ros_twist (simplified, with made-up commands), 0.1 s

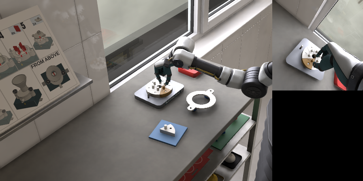R 568 -394 86, 0 0 -100, 91 -41 0, 11, tips 15 28 125, 15 65 126, 6 43 75, -10 40 66, -22 39 59. Base. Camera 272 897 972, 26 -78 -57, -96 -26 -8

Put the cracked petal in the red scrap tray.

twist: {linear: {x: 0.000, y: 0.000, z: 0.000}, angular: {x: 0.00, y: 0.00, z: 0.00}}
gripper: {position: 0.011}
thumb: {thumb_x: 0.000, thumb_y: 0.000, thumb_z: 0.000}
index: {index_x: 0.000, index_y: 0.000, index_z: 0.000}
middle: {middle_x: 0.000, middle_y: 0.000, middle_z: 0.000}
ring: {ring_x: 0.000, ring_y: 0.000, ring_z: 0.000}
little: {little_x: 0.000, little_y: 0.000, little_z: 0.000}
cmd_vel: {linear: {x: 0.000, y: 0.000}, angular: {z: 0.00}}
